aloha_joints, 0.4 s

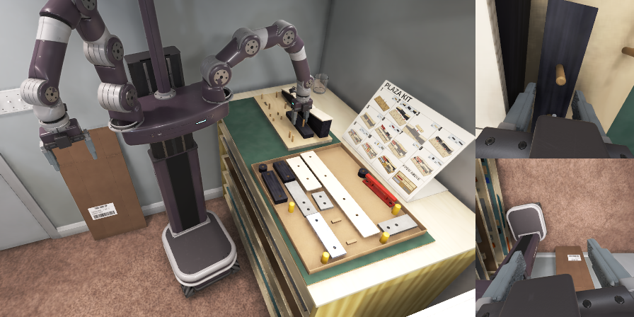R joints 44 -2 7 129 0 46 -44, 248 -369 351, 0 0 -100, 0 -100 0, 94. L joints 86 56 19 81 0 24 -98, 93 625 63, 0 0 -100, -21 -98 0, 56. Torso joints 944. Base. Camera 1053 -237 919, -66 34 -66, 48 88 -2
[1.498, 0.971, 0.337, 1.408, 0.008, 0.427, -1.711, 0.59, 0.768, -0.040, 0.126, 2.247, 0.000, 0.809, -0.768, 1.00, 0.944, 0.000, 0.000, 0.000]

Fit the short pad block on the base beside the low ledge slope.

[1.488, 0.817, 0.325, 1.505, 0.006, 0.496, -1.701, 0.59, 0.769, -0.038, 0.126, 2.246, 0.000, 0.808, -0.769, 1.00, 0.944, 0.000, 0.000, 0.000]
